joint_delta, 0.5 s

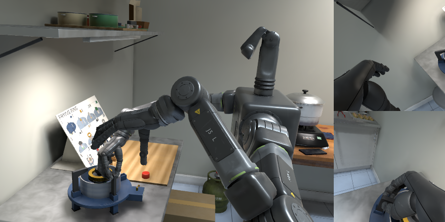R joints 79 16 -85 85 79 -47 30, 481 119 1009, -21 28 -94, 71 70 5, 8, tips 16 34 125, 24 57 126, 6 58 126, -10 43 56, -22 42 51. L joints 12 81 28 133 74 -84 38, 372 364 1222, 30 0 -95, -95 0 -30, 96, tips 15 12 123, 21 -106 124, 4 -106 125, -13 -107 122, -28 -104 102. Torso joints 359. Base. Camera 182 963 1510, 13 -95 -28, -99 -16 5

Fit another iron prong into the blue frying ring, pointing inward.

R500500500500500500500516t500493500i500510500m500508500r500498504l501498505 B500500500
